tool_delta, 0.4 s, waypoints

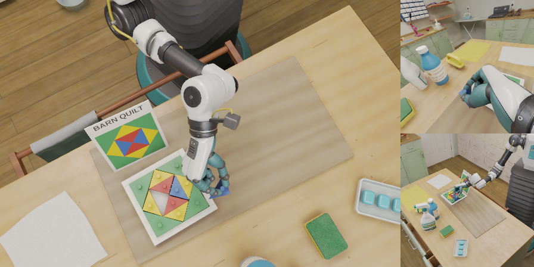R 44 849 94, 52 71 -47, -67 0 -74, 1, tips 16 33 124, 16 56 125, 6 43 69, -10 41 61, -22 40 55. Base. Camera 1850, 0 97 25, 100 0 0

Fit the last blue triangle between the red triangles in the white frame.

R480541471541500459499t500504499i501497499m500500500r500500500l500500500 B500500500
